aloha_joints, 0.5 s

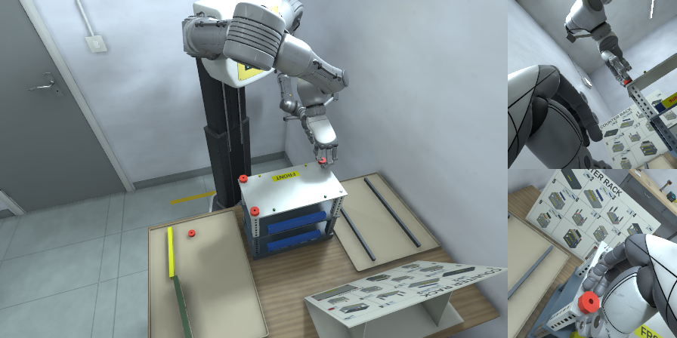R joints 102 44 -108 117 -119 78 -50, 534 -128 276, 0 0 -100, 88 -48 0, 33, tips 14 26 134, 26 75 135, 7 75 135, -11 44 71. L joints -26 31 -44 123 28 21 -25, 369 82 163, 74 -52 -42, -34 24 -91, 19, tips 12 -8 134, 22 -42 120, 5 -43 116, -11 -41 115. Torso joints 932. Base. Camera 825 -733 871, -50 50 -71, 72 70 -2
[-0.456, 0.532, -0.771, 2.145, 0.489, 0.372, -0.445, 0.18, 0.012, -0.008, 0.134, 0.022, -0.042, 0.120, 0.005, -0.043, 0.116, -0.011, -0.041, 0.115, 1.780, 0.759, -1.885, 2.039, -2.070, 1.360, -0.876, 0.32, 0.014, 0.026, 0.134, 0.026, 0.075, 0.135, 0.007, 0.075, 0.135, -0.011, 0.044, 0.071, 0.932, 0.000, 0.000, 0.000]

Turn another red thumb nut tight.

[-0.456, 0.532, -0.770, 2.144, 0.489, 0.371, -0.445, 0.18, 0.011, -0.008, 0.134, 0.021, -0.042, 0.120, 0.005, -0.043, 0.116, -0.011, -0.041, 0.115, 1.808, 0.899, -1.960, 2.141, -2.297, 1.019, -1.245, 0.33, 0.014, 0.025, 0.134, 0.026, 0.076, 0.135, 0.007, 0.075, 0.135, -0.011, 0.044, 0.070, 0.932, 0.000, 0.000, 0.000]
